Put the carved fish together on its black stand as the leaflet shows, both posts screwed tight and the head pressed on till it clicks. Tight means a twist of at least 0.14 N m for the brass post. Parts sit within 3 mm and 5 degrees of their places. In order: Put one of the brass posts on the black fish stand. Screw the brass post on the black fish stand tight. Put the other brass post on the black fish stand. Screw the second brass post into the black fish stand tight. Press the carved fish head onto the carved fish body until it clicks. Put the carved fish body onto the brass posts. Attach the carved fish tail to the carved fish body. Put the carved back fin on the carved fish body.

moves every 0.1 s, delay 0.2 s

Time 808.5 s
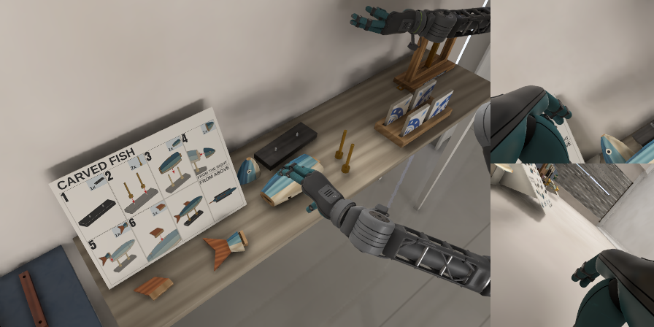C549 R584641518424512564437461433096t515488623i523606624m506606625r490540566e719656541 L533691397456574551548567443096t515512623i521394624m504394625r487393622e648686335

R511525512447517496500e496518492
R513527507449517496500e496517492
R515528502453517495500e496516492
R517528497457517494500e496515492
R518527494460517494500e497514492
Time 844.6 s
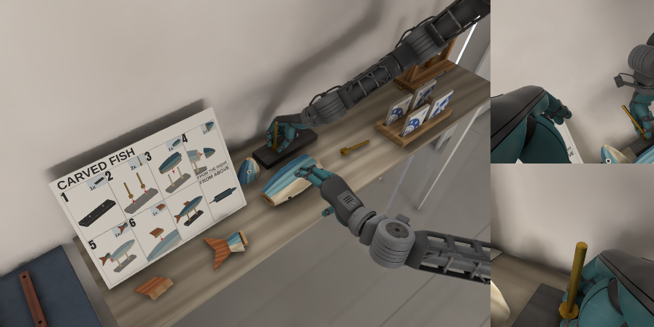C549 R524720462463591480453500588016t514532623i524563625m506563624r490540562e629659493 L541684391458571556543571443096t515512623i521394624m504394625r487393622e656663329

R501501495500557500500e456488430
R501500496501545500500t502511497i499495498m500495498r500500499
R502500497t500501500i501500500m500499500r500500501
R502500500500493499500t500498500i500502500m500502500r500500502
R501500504500466499500t500496500i500504500m500504500
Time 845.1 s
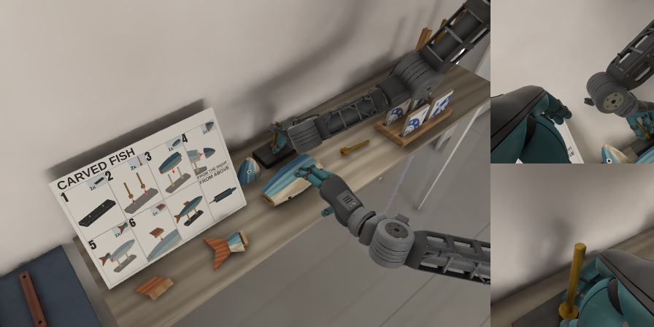C549 R524719461461590518542500591017t514531624i523564625m506562624r490541559e613655464 L541684391457571556542571443096t515512623i521394624m504394625r487393622e656663329

R500500506501449500500t500495500i500505500m500506500r500500502e539515562
R499500505501443500500t501495500i500505500m500507500r500500503e536504573
R498500504500442500500i500503500m501505501r500500504e527491575
R497499502499442500500i500501500m501504501e515479573
R497499502499444500500r500500502
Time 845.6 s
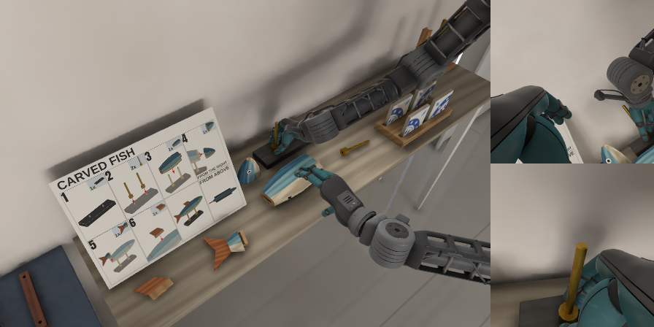C549 R524720462460591488469499595029t514525624i524570625m506569624r490540563e629658494 L541684391458571557543571443096t515512623i521394624m504394625r487393622e656663329

R496500502499446500500m500502501e489463557
R496499501499453500500m500501501e479460545
R497499503499473501500e484473525
R498499502499491501500m500501501
hold
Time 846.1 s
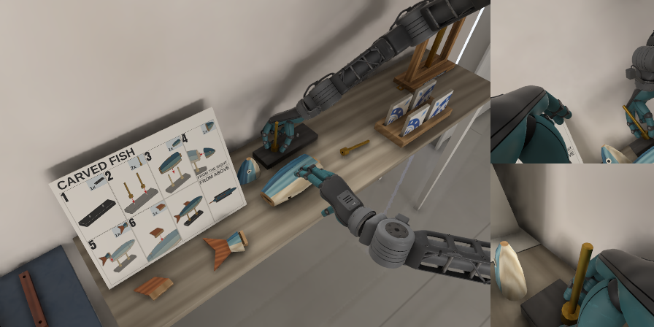C549 R523719462487591461405500532032t515524624i524570625m507571625r490540566e625642520 L541684392458571557542571443096t515512623i521394624m504394625r487393622e656663329

Rm500499500
hold
Rm500498499
R500500501t501501500i500499500m500498499
R498500502t501509498i499496499m500495498r500500499
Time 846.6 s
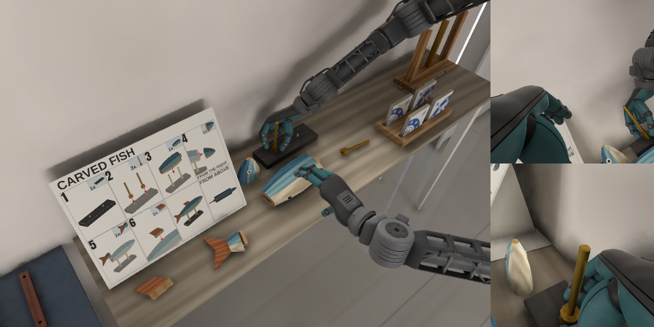C549 R523719462487591460404500529032t515524624i524570625m507571626r490540566e624641520 L541684391458571557542571443096t515512623i521394624m504394625r487393622e656663329

R497500503t500503500i500496500m500496500r500500501
Rt500499501i500496501m500497501r500500501
Rt500496501m500497501
R500500500t500498500i500498500m500499500
Rt501508499i500496499m500497499r500500499
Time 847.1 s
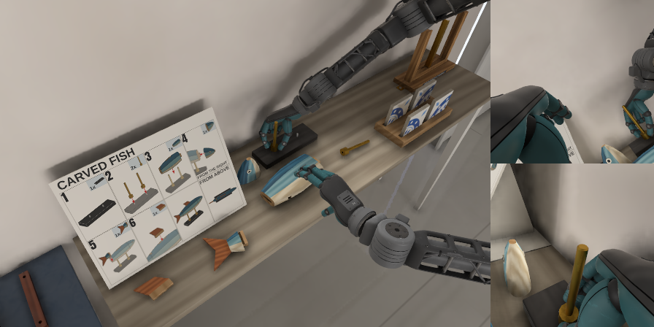C549 R523719463488591460404500529025t515525624i524566626m506565625r490540566e624641520 L541684391458571557542571443096t515512623i521394624m504394625r487393622e656663329

Rt501518496i499493497m499493497r500500497
Rt500504500i500498500m500498500r500499500
Rt500504499i500497499m500499500r500500501
Rt501512496i499493498m500495498r500501498
Rt502520493i498489496m499492496r500500497
R499500500500501500500i498490497r500500497
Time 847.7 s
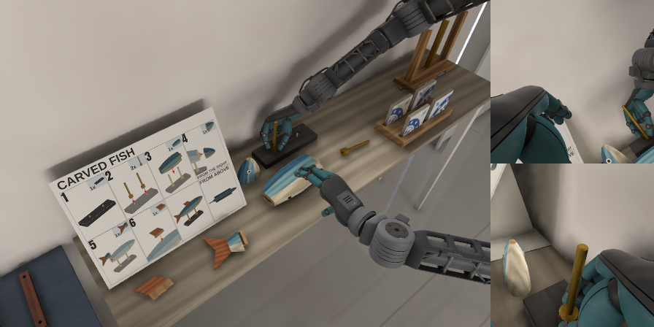C549 R523719463488591460404500529018t515529624i524562625m506562624r490540565e624641520 L541684391458571557543571443096t515512623i521394624m504394625r487393622e656663329

R500500500500503500500t503520494i498489497m500491497r500500497
R502501498500516500500
R504501497500536500500r500500497e520534467
R505501495499550500500t504519494r500501497e518540450
R505501494499556500500t504517495i499490497e507536436
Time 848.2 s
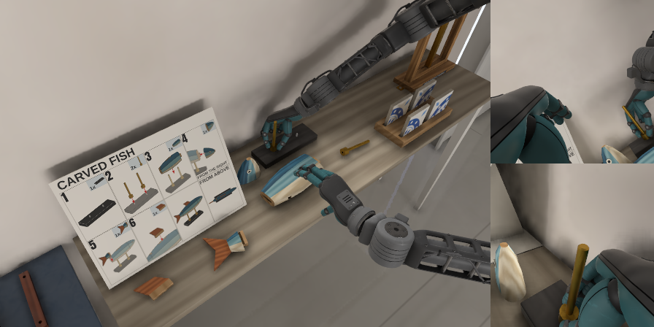C549 R523719463478591465415500553017t514530624i523562625m507562625r490541560e628648514 L541684392458571557543571443096t515512623i521394624m504394625r487393622e656663329

R505501494500558500500t504515495i499491497m499491496r500501498e493527427
R504502494500558500500t503514496m499492496r500501498e480515424
R503502493500558500500t503513496i499492497e468502424
R503501493500557499500m500493497r500501499e458489428
R503501493500547499500t501508498i499496499m500496499
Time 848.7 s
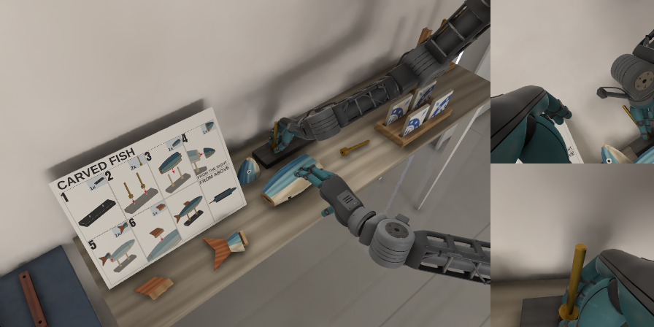C549 R524719462457590501504500600017t515530624i524562625m506561624r490542556e623660477 L541684391458571556543571443096t515512623i521394624m504394625r487393622e656663329

R503500495t500501500i499499500m500499500
R502501499500496500500t499498500i499502500m500502500r500499501
R501501504500469500500t500496500i500503500m500504500
R500501506500450500500t500494500i500507500m500508500r500499502
R499500506501442500500i500507500m500509501r500499505e538506573
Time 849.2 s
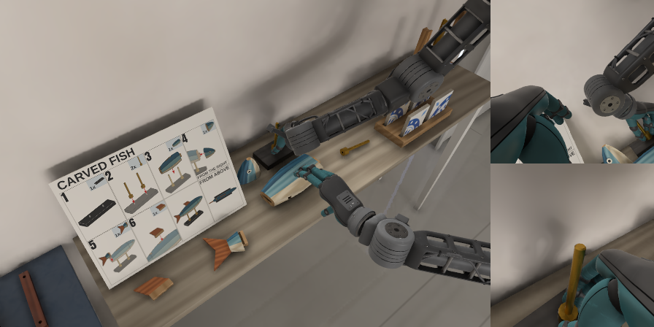C549 R524719461459590510525500597021t515527624i524564625m506563624r490542557e618658469 L541684391458571556542571443096t515512623i521394624m504394625r487393622e656663329

R498500505501441500500t500498500i500504500m500509501r500499505e527493577
R496500504500441500500m500507502r500499506e516481575
R496500502500443500500t500505500i500495500m500499501r500499505e504471569
R497499502499447500500m500492501e491464559
R497500501499452500500i500495500m500497501
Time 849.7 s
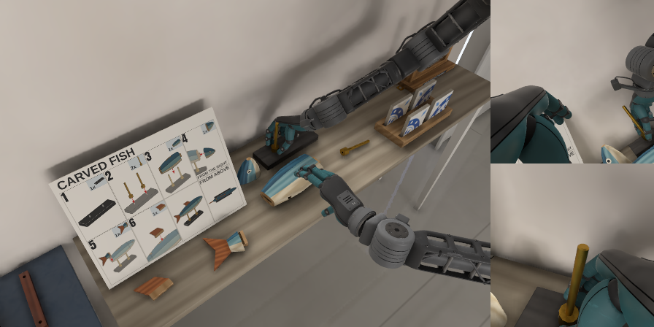C549 R524720462471591470427499569031t515524624i524569625m506571624r490540564e630653507 L541684391458571557543571443096t515512623i521394624m504394625r487393622e656663329

R497499502499471500500t500498501i500496500m500496501
R499499502499494500500t500501500i500499500m500501500
R502501498499519500500t501510498i499496499m500496499r500500498
R503501497499540500500t502519495i499492498m500492497r500500497e520535461
R504501497499553501500t503523493i498489497m500490496r500500497
